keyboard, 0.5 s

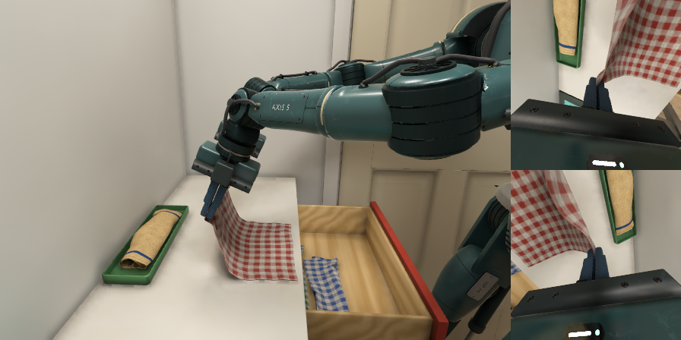R -73 276 800, -40 92 5, -91 -40 12, 2. L -89 280 592, -39 92 3, 91 39 -11, 2. Base. Camera 1208, 0 32 95, 100 0 0

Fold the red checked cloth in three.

R> d26 r12 s3 x2 L> d25 r13 s3 x2
